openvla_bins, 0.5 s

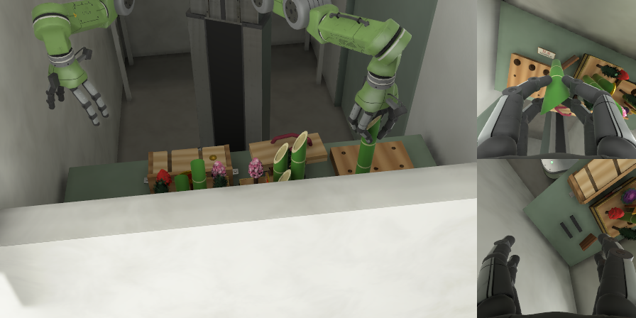R -417 -130 1407, 3 71 70, 88 32 -36, 126, tips 18 -74 147, 18 74 147, -18 74 147, -18 -74 147. L 317 -65 1302, 3 70 71, -90 32 -28, 14, tips 19 15 146, 18 -15 146, -18 -12 145, -18 13 145. Base. Camera 1188, -3 -71 -70

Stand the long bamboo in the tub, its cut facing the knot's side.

128 128 128 128 128 128 255 128 128 128 128 128 128 128 128 128 128 128 128 60 156 69 128 159 158 0 128 127 128 129 128 128 129 127 129 129 129 128 128 128 128
